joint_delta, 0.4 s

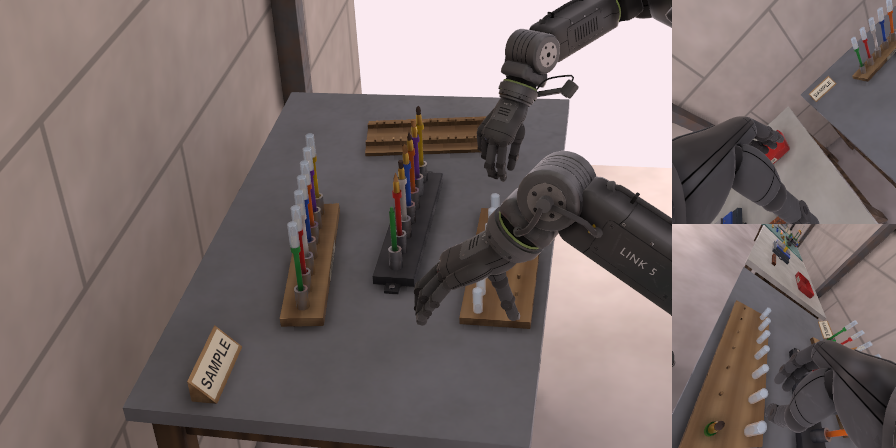R joints 44 74 -59 131 79 -49 -13, 385 -184 922, 3 1 -100, 44 90 2, 22, tips 12 22 104, 20 57 105, 5 57 105, -8 34 55, -18 33 50. L joints -66 73 94 125 88 -81 18, 363 437 1117, 0 0 -100, -100 0 0, 81, tips 13 10 103, 18 -89 104, 3 -90 105, -11 -90 102, -24 -88 86. Torso joints 726. Base. Camera 217 1435 1929, 23 -80 -56, -97 -22 -9

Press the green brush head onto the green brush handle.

R426565466518473586465499t500499500i500500500m500500500r500500500l500500500 L500500500500499500500500 B500500500
